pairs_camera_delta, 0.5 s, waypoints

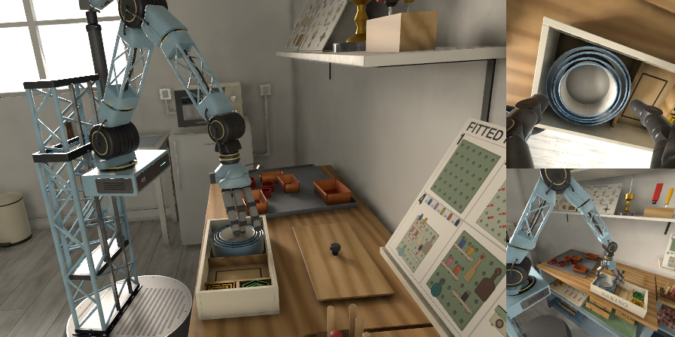R -52 150 1158, 8 96 26, 30 22 -93, 120, tips 0 -74 176, 30 124 158, 0 69 178, -30 124 158. Camera 604, -6 -95 -30

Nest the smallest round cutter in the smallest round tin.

position x=+13 y=-19 z=+45 rotation rx=+0.6 ry=+1.7 rz=+1.1 grip=-28 thumb thumb_x=+0 thumb_y=+14 thumb_z=+0 index index_x=+0 index_y=+0 index_z=-1 middle middle_x=+0 middle_y=-16 middle_z=+0 ring ring_x=+0 ring_y=+1 ring_z=-1
